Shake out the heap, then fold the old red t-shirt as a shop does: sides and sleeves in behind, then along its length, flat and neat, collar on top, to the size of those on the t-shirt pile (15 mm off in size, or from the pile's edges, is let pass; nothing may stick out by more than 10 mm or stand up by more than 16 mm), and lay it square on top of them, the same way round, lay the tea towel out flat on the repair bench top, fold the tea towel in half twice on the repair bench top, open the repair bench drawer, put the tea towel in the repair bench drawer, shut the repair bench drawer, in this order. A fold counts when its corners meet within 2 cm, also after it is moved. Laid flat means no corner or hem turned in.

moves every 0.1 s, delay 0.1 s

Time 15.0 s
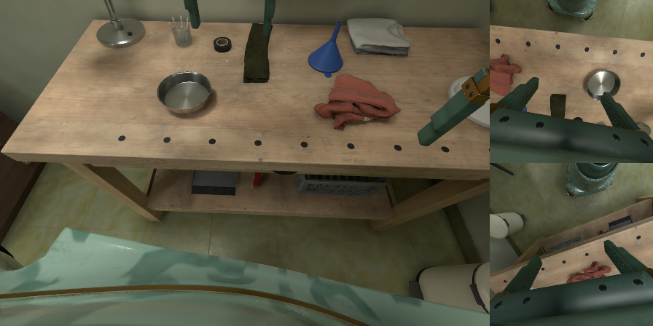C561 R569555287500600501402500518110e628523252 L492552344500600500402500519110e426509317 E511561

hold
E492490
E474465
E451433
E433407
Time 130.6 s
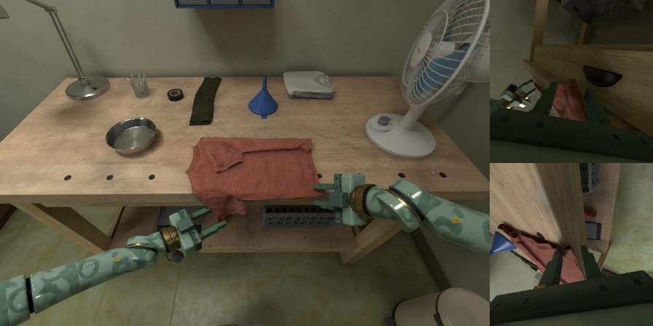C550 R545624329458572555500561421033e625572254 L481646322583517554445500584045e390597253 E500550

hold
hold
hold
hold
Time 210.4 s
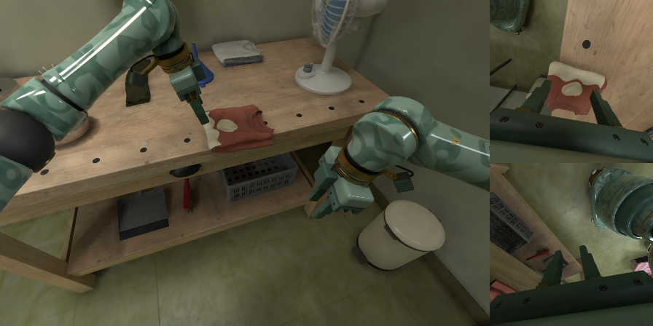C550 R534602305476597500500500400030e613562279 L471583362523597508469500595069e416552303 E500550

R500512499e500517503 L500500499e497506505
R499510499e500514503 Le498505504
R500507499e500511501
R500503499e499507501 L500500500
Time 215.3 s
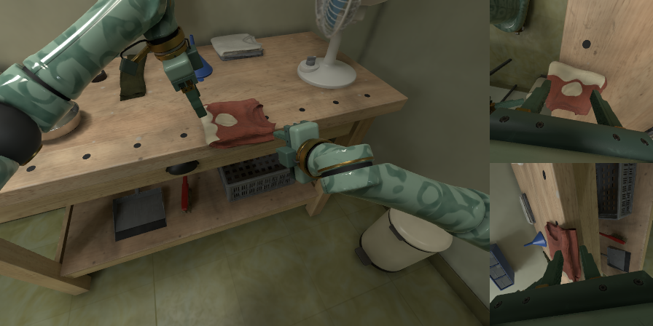C550 R517589343468550580519587453030e602579278 L471576358523597507469500595069e415548302 E500550

R500500500500500500506 L502501494507500504500
R499500501 L504502491511499506500
R499500501500500500504 L505503489514499507500
R499500501 L506504488516500508500
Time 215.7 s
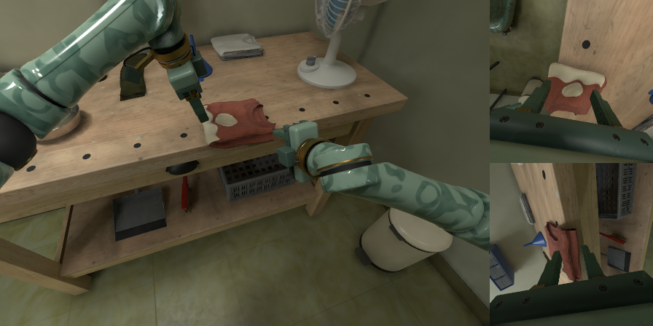C550 R516589344468550580519586453040e602579278 L473577356516597520469486594069e413550301 E500550

R499501501500500500505 L507505488516500508500
R499501501 L508506488515500508500
R499502502500500500504 L508506488515499508500
R499502502 L508506489515499508500
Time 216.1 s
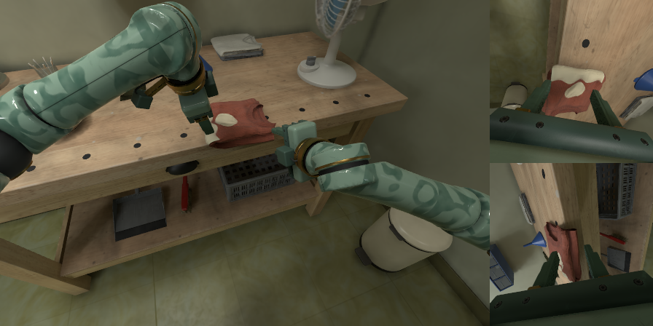C550 R516589344468550580519586453049e601579279 L476580351505590542472460587069e410553300 E500550

R499502502501500500504 L509507489515500508497
R499502502 L511509488515500508500
R498502501500500500505 L511511488515499508500
R498503501 L512512489515499508500
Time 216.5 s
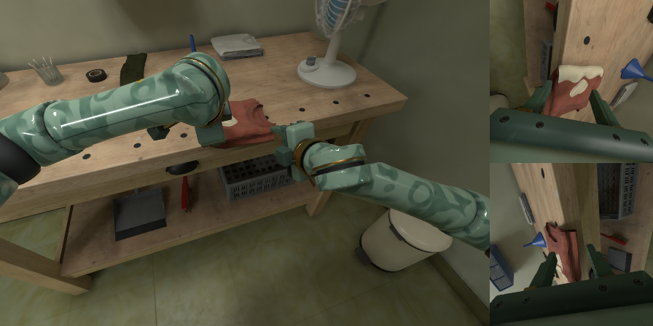C550 R516591346468550581519587454058e601580279 L480583346494578562477438575066e412555300 E500550

R498503502500500500504 L513513489516500508500e518515502
R498503503 L514513489516500508500
R498503503 L514514489515500508500
R499502502 L512511491512500506497
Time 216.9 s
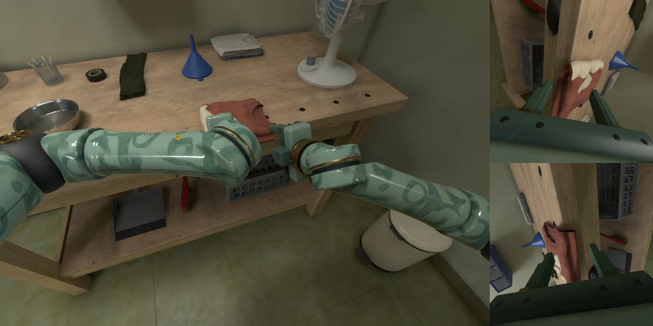C550 R515592347468550580519587454062e600580279 L486589341485560579485420558066e420561301 E500550

R499502500 L508509493508500504500
R499501500 L504504496505499502500
R500500500500500500503
hold
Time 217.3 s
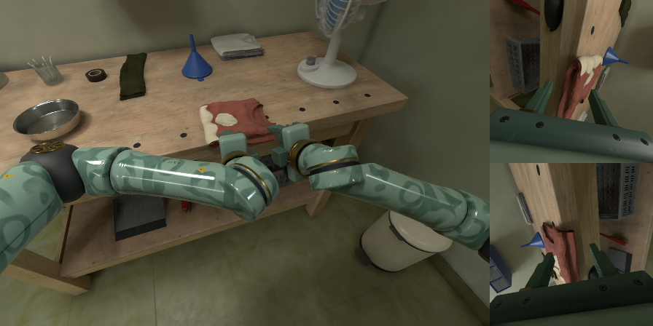C550 R514593347468550580519587454063e599581279 L489592339482550585489413548063e426566300 E500550

hold
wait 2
R500501501502500501500 L500502501502501501500
R499502502504500502500 L499504503504501502503
R498503504506499502500 L499505505506500502500
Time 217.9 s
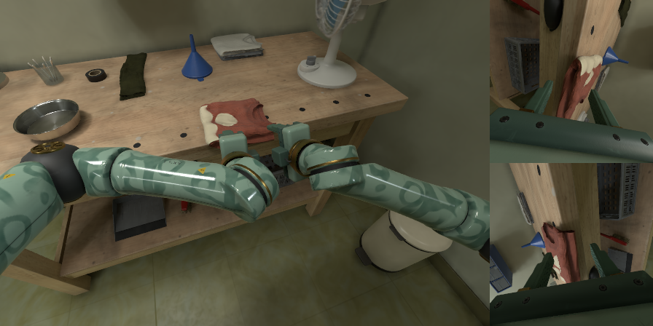C550 R514593348467549581518587455065e600581279 L489592339482549586490413548063e426566300 E500550

R497503506508499503503 L499506507508500502505
R497503506509499504500 L499506507510501502500
R497502506510499504500 L498505507510502502500
R497502507510499504500 L498503508509501502500
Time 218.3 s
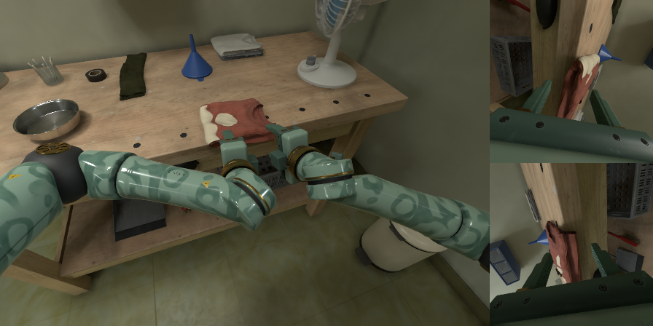C550 R513594350464538585515592465068e600584276 L488595342481538591493407537068e427566300 E500550

R496500508508499504500 L498501509509501502500
R497500508505500502500 L498501509
R497500508502500500503 L497500509
R496500509 L497500509e500490503
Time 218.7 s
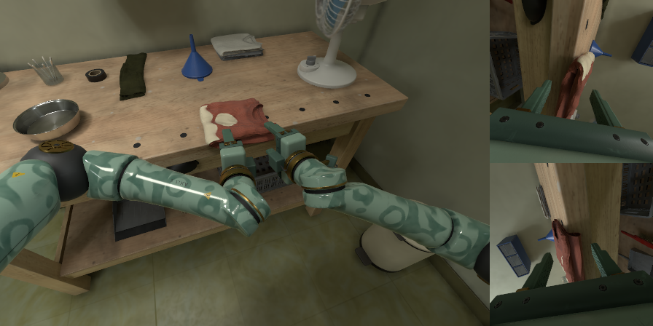C550 R512595354462526589510596476068e599587274 L487596346482526595496404526068e427565301 E500550

R496500510 L497500509500500500500e500489503
R497499511 L497500510
R496499510 L496500511
R496500509 L497500509
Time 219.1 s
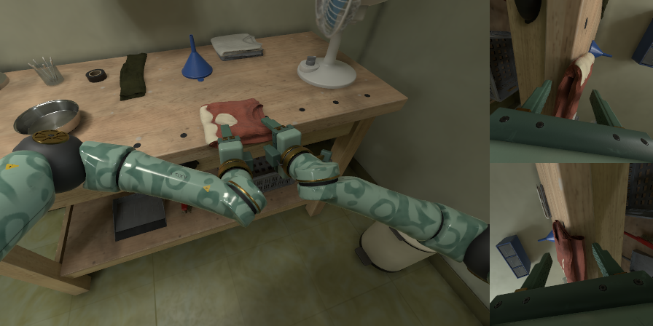C550 R510595358462526589511596476071e596586277 L486597351482526595496403526068e427561302 E500550

R498500506 L498500506
R499499503 L499499503
hold
hold
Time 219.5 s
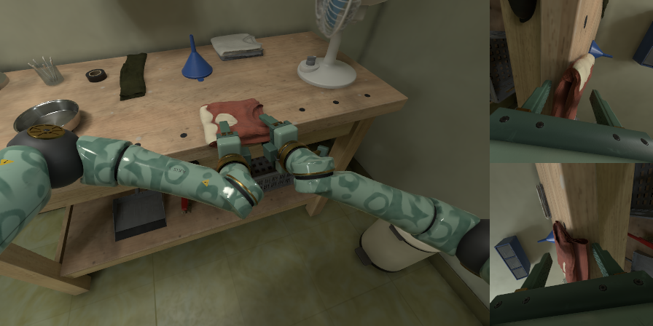C550 R509595361462526589511596476071e594586278 L485597354482526595496403526068e426559302 E500550

hold
R500497500500500501492 L500498499500500500494
R500496500500500501485 L500496499500499500487
R500495500 L500495499501499499500
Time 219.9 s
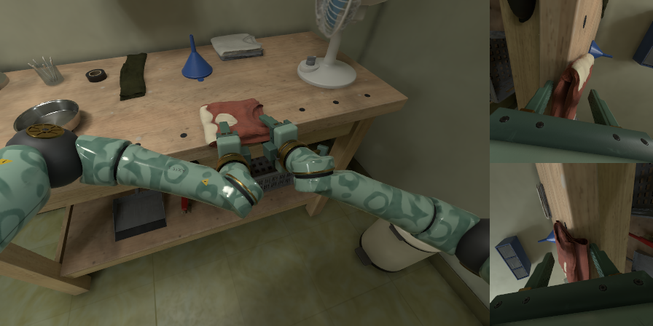C550 R509595362462526589510597476056e594586278 L485596354482526595496404526056e426559302 E500550

R500495501501501500494 L500496499501500499494
R499496501 L499496499
R499497500500500500494 L499496500500500500494
R500497501 L500497500
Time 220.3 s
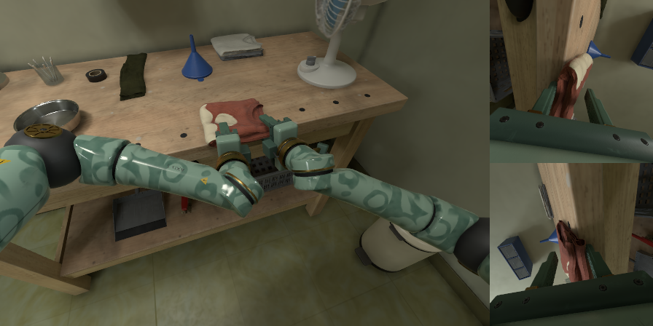C550 R509593362463525589510597476044e594586279 L485595353482526595495403525044e426559302 E500550

R500497501 L500497500
hold
hold
hold
hold
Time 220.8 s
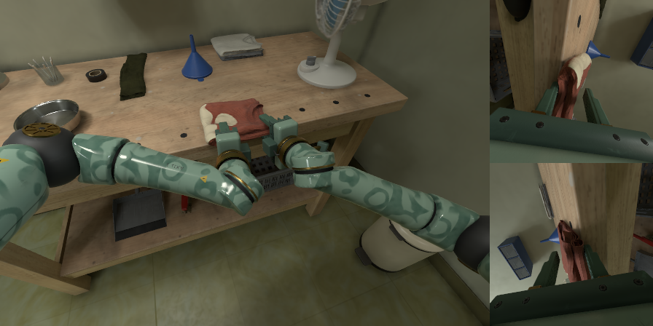C550 R509592362462526589510597476044e594585279 L485594354481526595495403525043e425559302 E500550

R500500500500500500460 L500499500500500500460
R500500500500500500460 L500499500500500500460
R500499499500500500461 L500500500500500500460
R500499499 L500500499500500500495
hold
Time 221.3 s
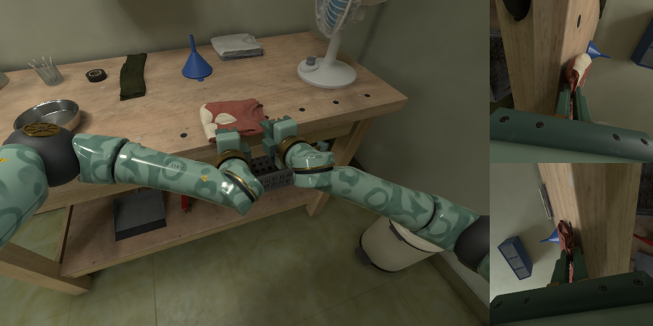C550 R509592362462526589510597476008e594585279 L485594354481526595495403525006e426559302 E500550

hold
hold
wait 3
R500493501499500499500 L499493501499500500500
R499486503498500499500 L499486503498500499500e497488503
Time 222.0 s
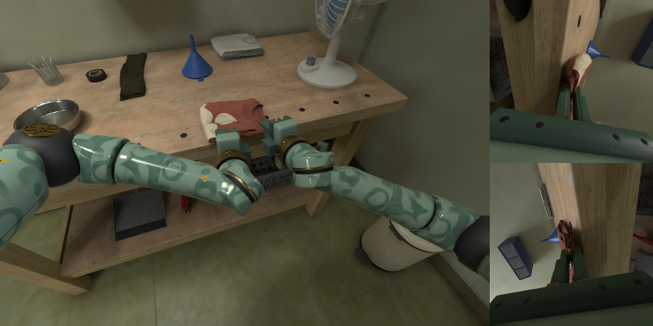C550 R509592362462526589510597476008e594585279 L485594354481526595495403526007e425559302 E500550

R498479506496500499500 L498479506496500499500e495481504
R497475509495500499500 L497475508495500498500e493479503
R496473511495500498500 L496473511495500498500
R496474513495500498500 L495474513495500499500
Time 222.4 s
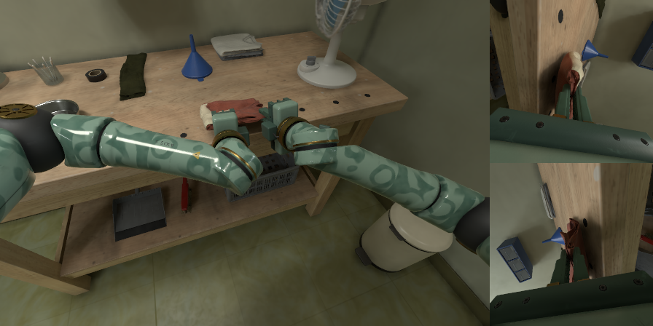C550 R508583366463532587511595470008e593580284 L484585357482532593493405531007e423552304 E500550

R495476516496500498500 L495476515496500499500
R495476518496501499500 L494476517496500498500
R495477519496501499500e488476518 L493477518496500498500
R494478519496500499500 L493478519496500499500
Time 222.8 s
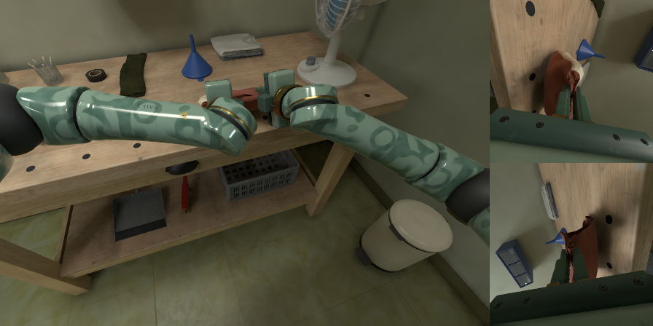C550 R505572373464538585513592464008e589571292 L481574364483539591491408538007e420543304 E500550

R494479520496500499500 L494479520497500499500
R496479521 L495479521498500499500
R497479522499500499500 L496479522498500499500
R498480524499500499500 L497480523e503486500
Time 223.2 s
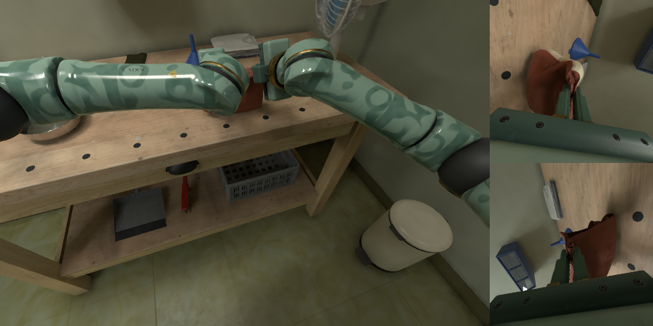C550 R503564382464543583515590460008e583561298 L479565373483543589490410542007e419537304 E500550

R499481525 L498482524499500500500
R499483525499500500500 L498483525499500500500
R500485526 L499485525
R500487526499501499500 L498487526
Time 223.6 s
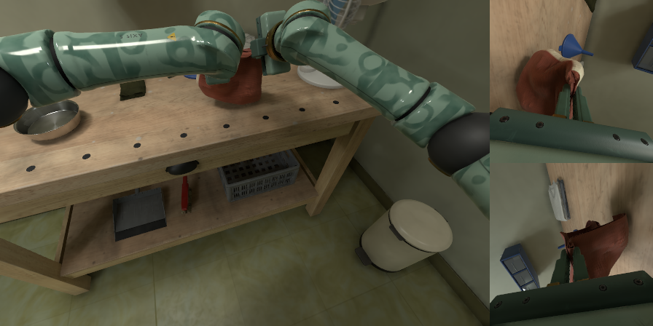C550 R502556393464544582515590458008e576553303 L478558385483545588489411544007e421532304 E500550

R500489527 L498488527500500500500
R500490527 L499489527
R501492523501500500500 L500493522
R502494517 L500495516
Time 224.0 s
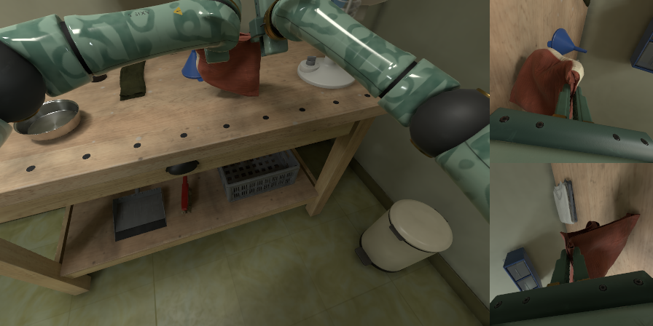C550 R502552405465546582516589457008e567546305 L478553396484545588489411544007e427531305 E500550

R501497508 L500497508
hold
L499500499500500500500
hold
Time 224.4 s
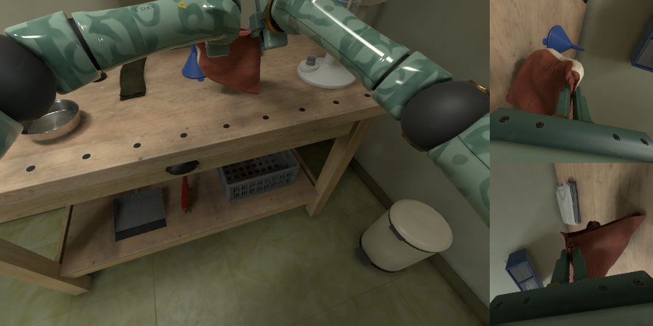C550 R501551408465545582516589458008e563544306 L478552400484545588489411544007e431531306 E500550

hold
hold
hold
hold
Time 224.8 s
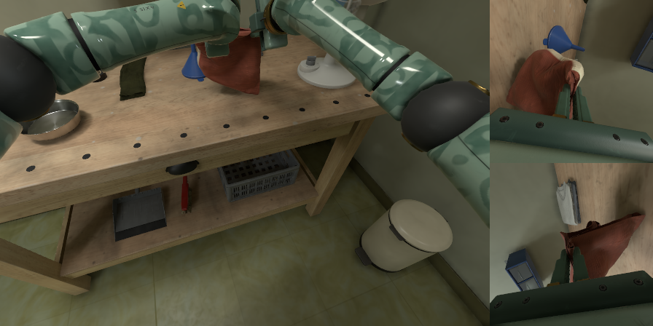C550 R502551408465545582516589458008e563544306 L478552400484545588489411544007e430531305 E500550

L500499499
hold
hold
hold
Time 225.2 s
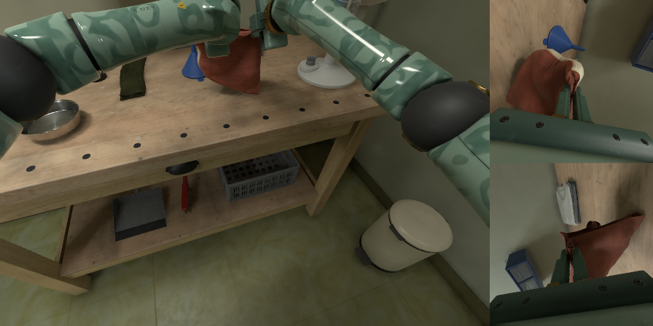C550 R502551408465545582516589458008e563544306 L478552400484545588489411544007e430531305 E500550

hold
hold
hold
hold
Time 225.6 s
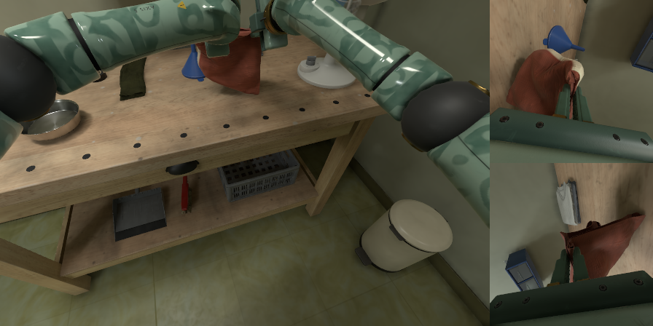C550 R502551408465545582516589458008e563544306 L478552400484545588489411544007e430531305 E500550

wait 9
R495499502 L493499500
R488499503 L486499502
R480499503 L479500502e484497498
R477500502 L475500500
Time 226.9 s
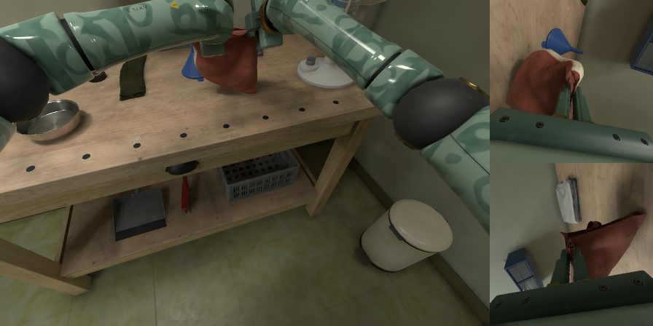C550 R498551409464545582516589458008e559543306 L474552401484545588489411544007e428531305 E500550

R476500499 L475500497
R478501495 L476501494
R480507490 L479507490
R483512487 L482512486
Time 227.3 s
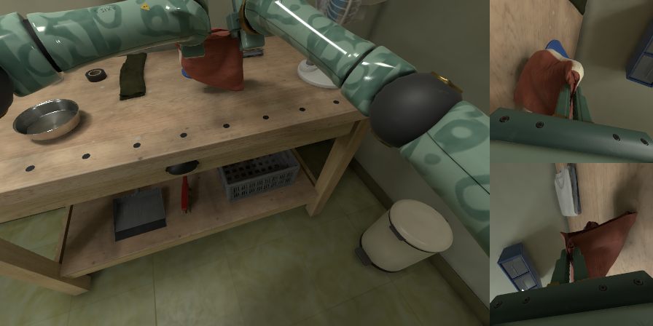C550 R488551408464545582516589458008e550542306 L464553399484545588489411544007e419530304 E500550

R491512484 L489512484
R499510480500500501500 L497509481
R505507476 L504507477501500500500
R508507473501500500500e528514498 L507506474
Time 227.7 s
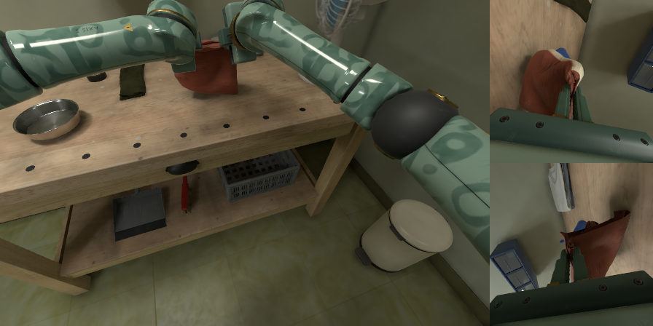C550 R484556401464545582515590458008e553547305 L460558392484545588489411544007e411533301 E500550

R508508473e527513497 L507507473501499501500
R508509474501500500500 L507508474501499501500
R508511476501500501500 L507511477e497503499
R508511478501500501500 L507511478501500501500
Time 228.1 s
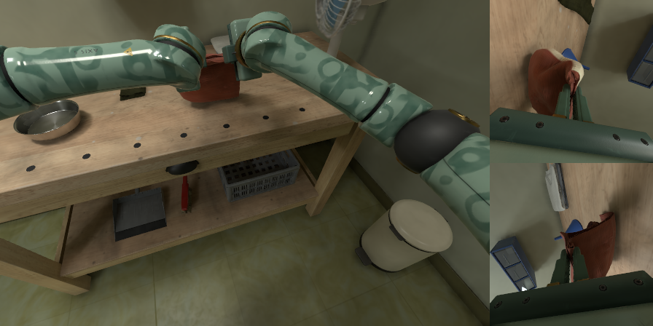C550 R487560390464543583515590460008e564554304 L463562381484543589489410542007e407535300 E500550

R507512478502500500500 L507511478502500501500
R507513477502501500500 L507512479502500500500
R507514478502501501500 L506514480502500501500
R507515479503500501500 L506514480503499501500
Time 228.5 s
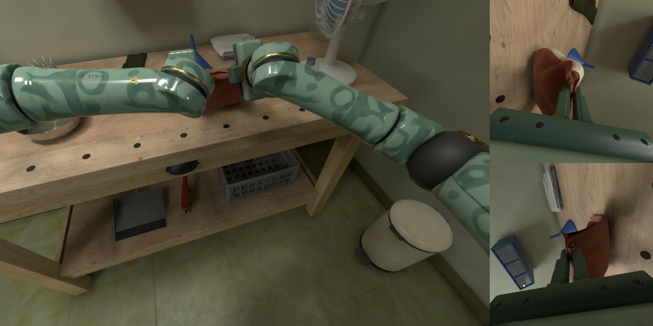C550 R490565382464541584514591462008e572561302 L466567373484541590490409540007e407538300 E500550

R506516480503500501500 L507515481503499501500
R506516481503500501500 L506516481503500501500
R505516482503500501500 L505517482503500501500e504511501
R505517482503500501500 L505517483503500501500
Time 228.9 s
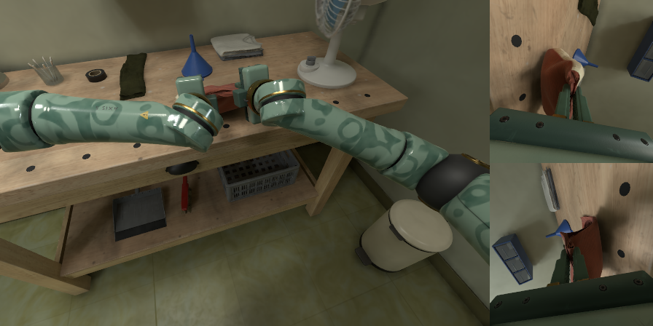C550 R493573372463536586512593466008e578569297 L469574363483536592491407535007e408544300 E500550

R506518483503500500500 L506518484502500501500
R505519484503500501500 L505519484502500501500
R504520485503500501500 L505520485503500501500
R504519485503500501500 L504520486503499501500
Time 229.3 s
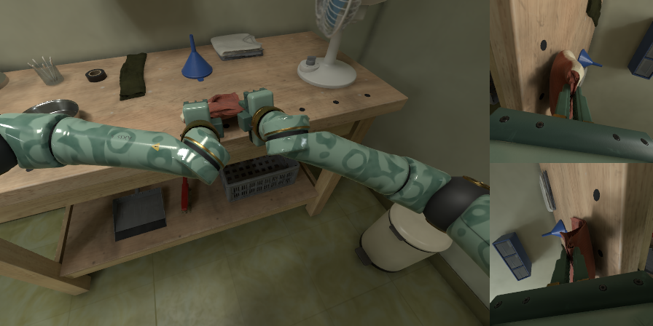C550 R495581365463532587511595470008e582576292 L471583357482532593493405531007e410550300 E500550

R504519485503500501500 L505520486503499501500
R504520487503500501500 L504519487503500501500e507516498
R503516489503500501500 L503516489503500501500e505512498
R502511492 L502512492502500501500
